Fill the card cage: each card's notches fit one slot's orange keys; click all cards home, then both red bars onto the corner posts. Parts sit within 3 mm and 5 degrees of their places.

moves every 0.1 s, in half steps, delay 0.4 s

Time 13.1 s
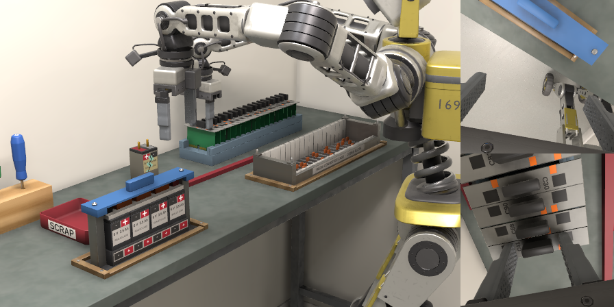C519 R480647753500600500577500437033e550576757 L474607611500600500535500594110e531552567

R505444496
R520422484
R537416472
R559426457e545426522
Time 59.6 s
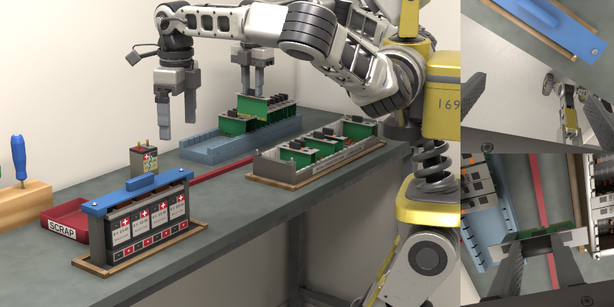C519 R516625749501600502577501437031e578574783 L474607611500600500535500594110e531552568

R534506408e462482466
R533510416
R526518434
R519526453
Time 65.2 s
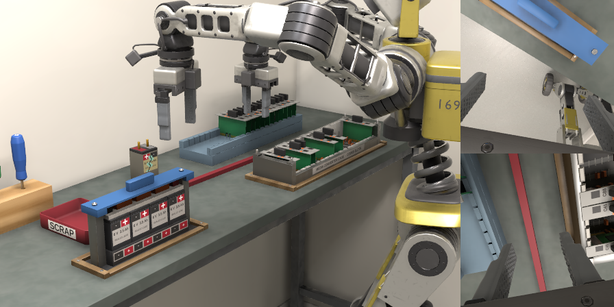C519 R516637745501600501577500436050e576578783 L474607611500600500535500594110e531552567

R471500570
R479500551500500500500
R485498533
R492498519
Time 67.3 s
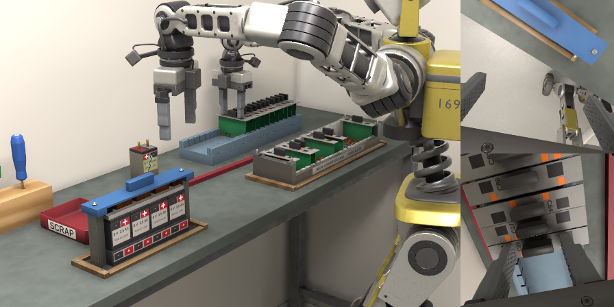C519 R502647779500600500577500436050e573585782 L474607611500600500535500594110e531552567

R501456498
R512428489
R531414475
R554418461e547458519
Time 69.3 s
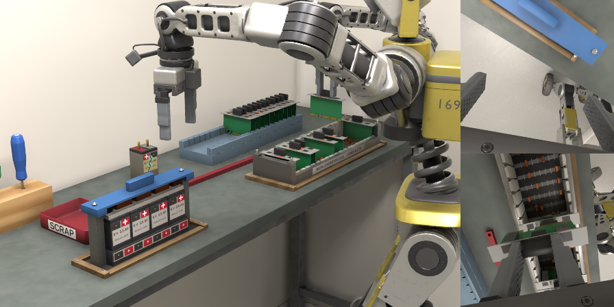C519 R567629758502600503577501436031e627585793 L474607611500600500535500594110e531552567

hold
hold
R500516500
R500532500502498501500
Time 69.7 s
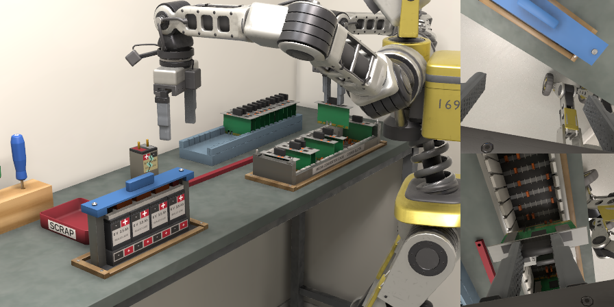C519 R571633757503600503577500436031e630587792 L474607611500600500535500594110e531552567

R500536500
R500530500
R497528501
R496532502
R496536502
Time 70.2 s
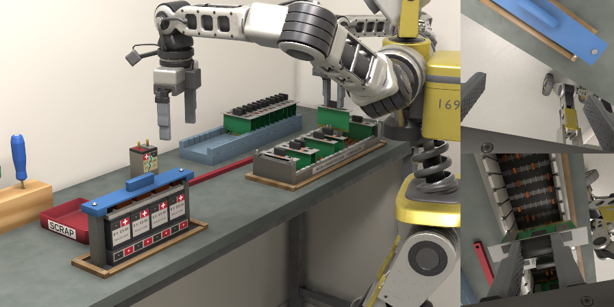C519 R571636757502600503577500436031e631587792 L474607611500600500535500594110e531552567

R499536502
R500536500
R501534498
R501532498
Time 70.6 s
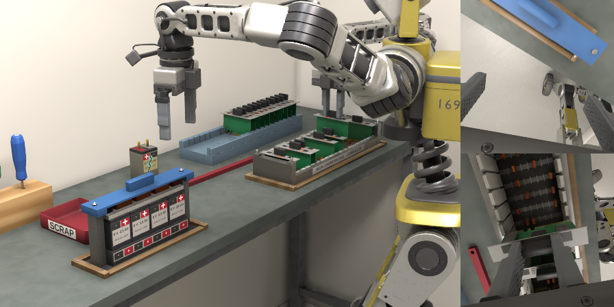C519 R570643757502600504577501437031e631588792 L474607611500600500535500594110e531552567

R500528500
R500526500
R500530500
R501532498
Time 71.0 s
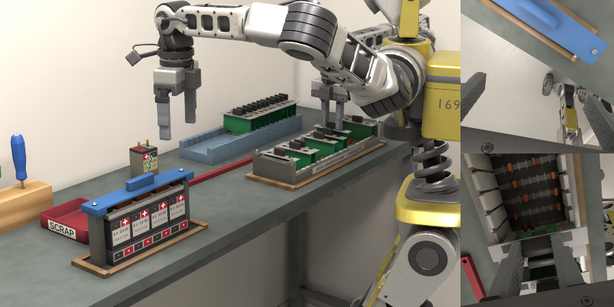C519 R570651757502600504577501437031e630590792 L474607611500600500535500594110e531552567

R501530498
R501520498
R501510498
R501502498
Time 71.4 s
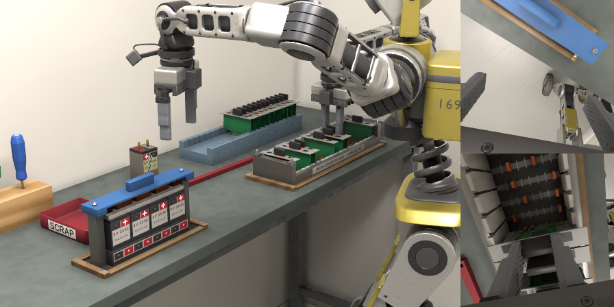C519 R570653757502600504577501437031e630590792 L474607611500600500535500594110e531552568

R501496498
R501494498
hold
hold
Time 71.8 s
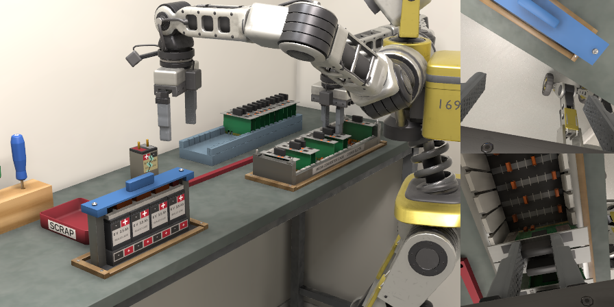C519 R570654757502600505577501437031e630590792 L474608611500600500535500594110e531552567

R501494498498500499519
hold
hold
R499500502
R499496502
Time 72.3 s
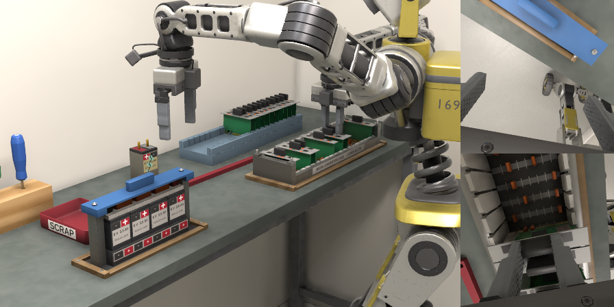C519 R570654757502600504577501437031e630590792 L474607611500600500535500594110e531552568

R499472502
R493444503
R474430511
R449434519499500502500
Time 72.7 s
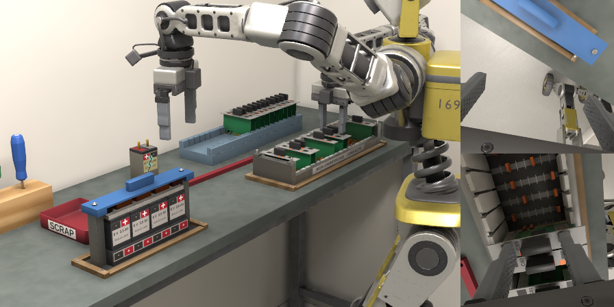C519 R570653757502600504577501437050e630590792 L474607611500600500535500594110e531552567

R427458529
R411482535
R404496538497500501500
R403498539e426486500
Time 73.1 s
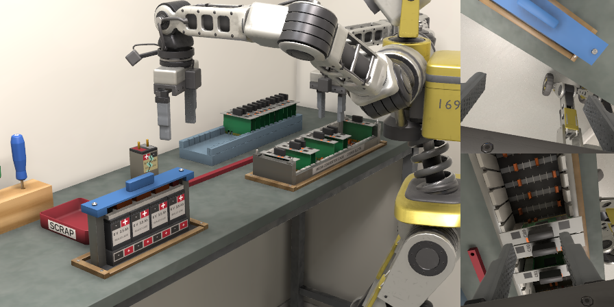C519 R568643758502600504577501437050e629588793 L474607611500600500535500594110e531552568

R403500539499500502500e428484496
R403500539499500502500
R403500539
R406500539499500502500
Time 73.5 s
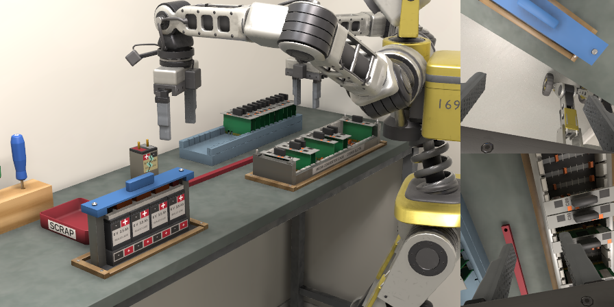C519 R550637765502600502577500436050e615586794 L474607611500600500535500594110e531552567

R409500537
R415500535501500503500
R428500530
R443500525
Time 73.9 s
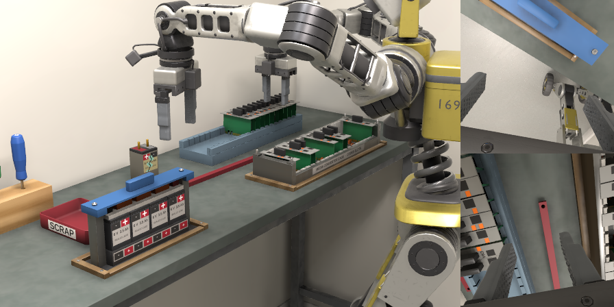C519 R530636773502600500577499436050e598583792 L474607611500600500535500594110e531552567

R460502517
R474502511
hold
R496500502
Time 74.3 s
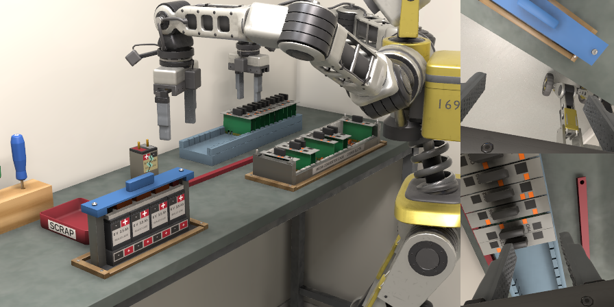C519 R512636780501600500577499436050e583583787 L474607611500600500535500594110e531552567

hold
hold
R500518500
R499536502
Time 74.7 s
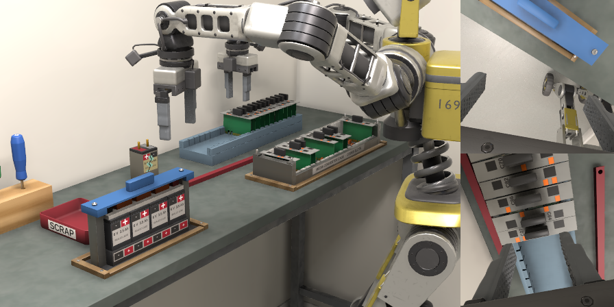C519 R506636783501600500577500436050e577583785 L474607611500600500535500594110e531552567

R499544502
R500542500
R498532499
R500522500
hold
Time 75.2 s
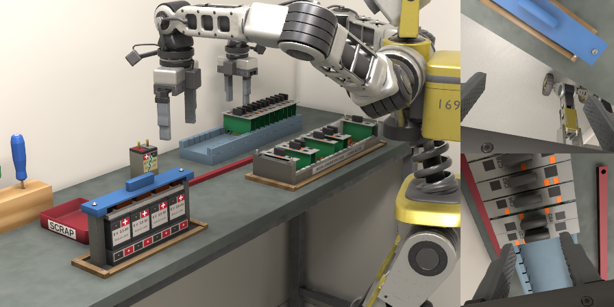C519 R505640783500600500577500436050e577585785 L474607611500600500535500594110e531552567

hold
R500500500
R500500500500500500460
R500500500500500500460
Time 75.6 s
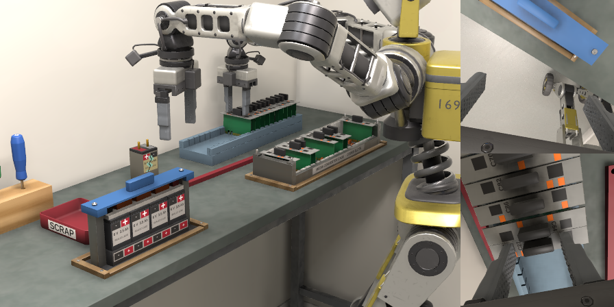C519 R505647783500600500577500436050e577588785 L474607611500600500535500594110e531552567

R500500500500500500465
hold
R501486498e500488500
R501458498e504478501
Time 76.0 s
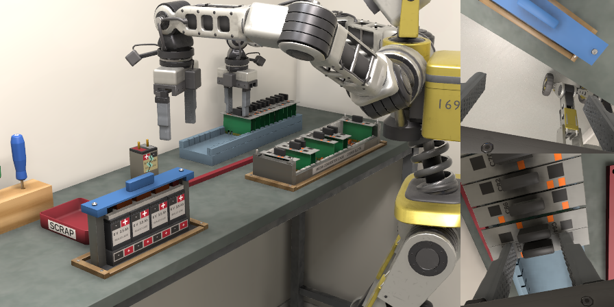C519 R505647783500600500577500436035e577588785 L474607611500600500535500594110e531552567

R511432490e514466504
R526416479
R546420466
R565436452
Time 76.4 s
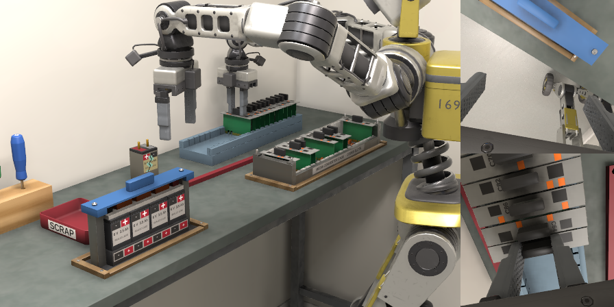C519 R505646783500600500577500436031e577587785 L474607611500600500535500594110e531552567

R579460444
R589480443501500498500
R595494445502500497500
R597502446
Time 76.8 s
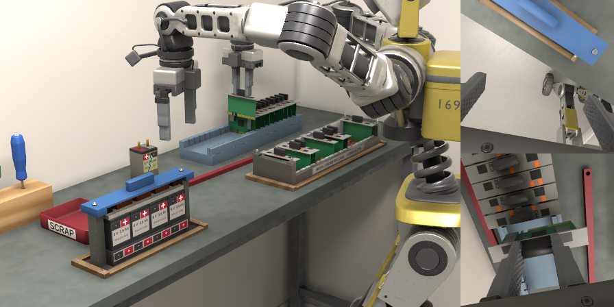C519 R511630779500600501577500436031e582580787 L474608611500600500535500594110e531552568

R597506446501500496500
R596508448
R593508448e554500504
R592508450501500498500e551500502
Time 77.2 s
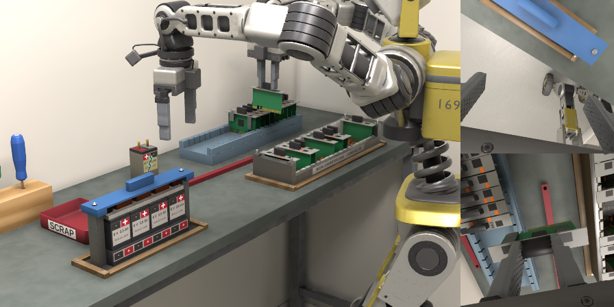C519 R529625767500600502577501436031e596579791 L474607611500600500535500594110e531552568

R579514456
R561524465499502497500
R539530477
R519528489
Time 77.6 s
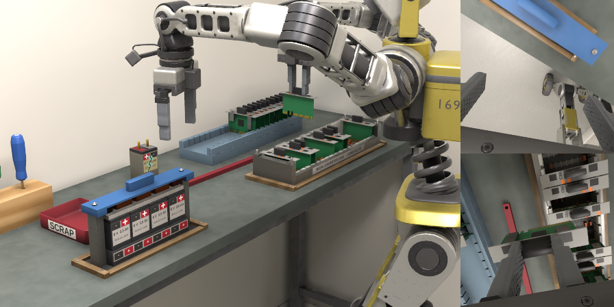C519 R549626756501600503577501437031e608580793 L474608611500600500535500594110e531552568

R508518495
R501508498
R500502500
hold
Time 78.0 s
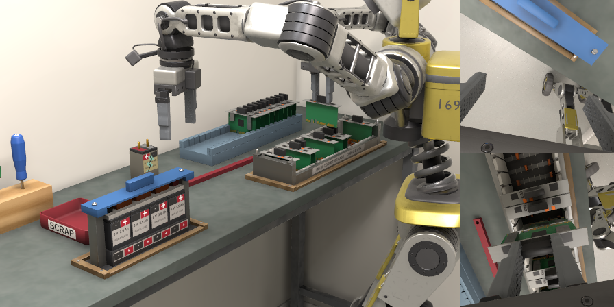C519 R562630749502600504577500436031e615582794 L474607611500600500535500594110e531552568

hold
R501518503500498500500
R501534503
R501536503
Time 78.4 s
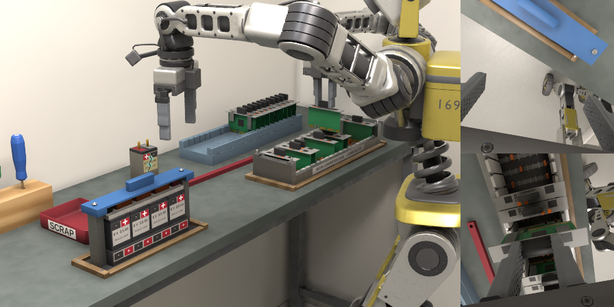C519 R563633748503600503577500436031e616583794 L474607611500600500535500594110e531552568

R500530500502500501500
R499530502
R496532502
R496534502
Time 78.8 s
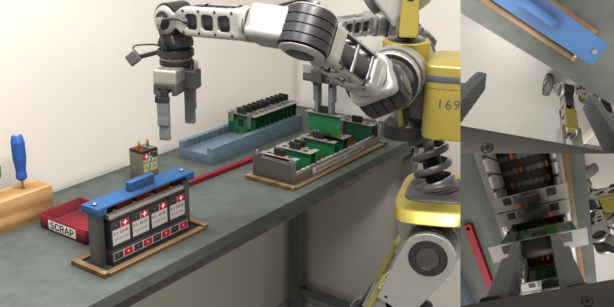C519 R564638749503600503577500437031e616584794 L474607611500600500535500594110e531552568

R499536502
R500536500
R500534500
R500532500
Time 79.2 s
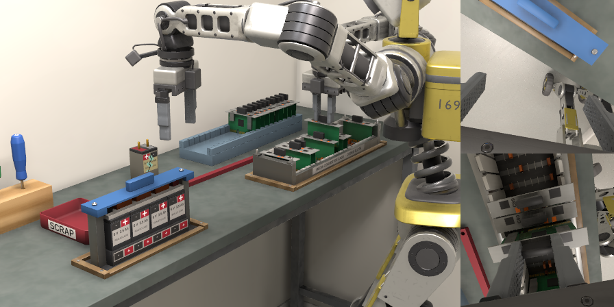C519 R563644749503600504577500437031e616586794 L474607611500600500535500594110e531552568

R500530500
R500528500
R500532500
hold
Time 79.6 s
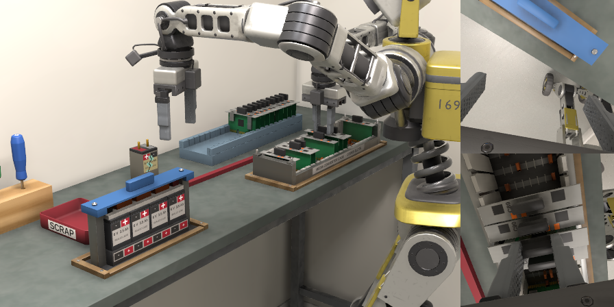C519 R563652749503600504577500437031e616589794 L474607611500600500535500594110e531552568

hold
R502522501
R502512501
R502502501
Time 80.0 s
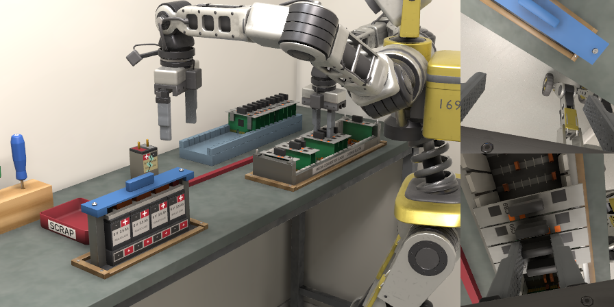C519 R563654749502600505577501437031e615589794 L474607611500600500535500594110e531552567

R502496501
hold
hold
hold
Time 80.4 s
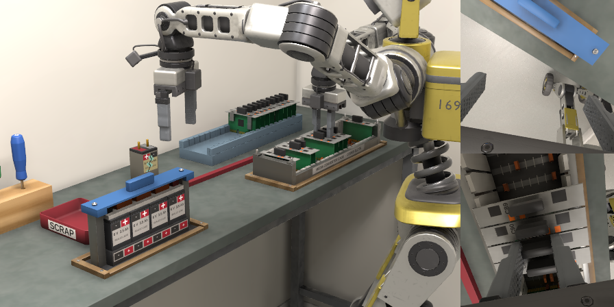C519 R563654749502600504577501437031e615590794 L474608611500600500535500594110e531552567

hold
R500494500498500499519
hold
hold
hold
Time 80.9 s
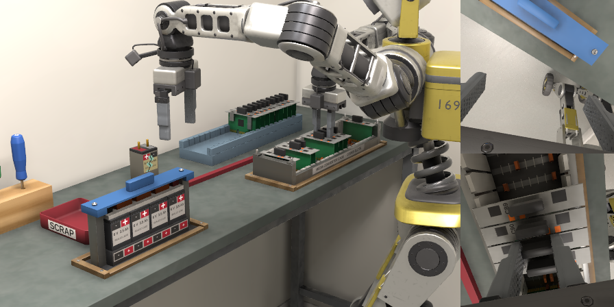C519 R563654749502600504577501437031e615590794 L474607611500600500535500594110e531552568

R499484502
R498452503
R490434508500516500500e503474499
R477436516500548500500
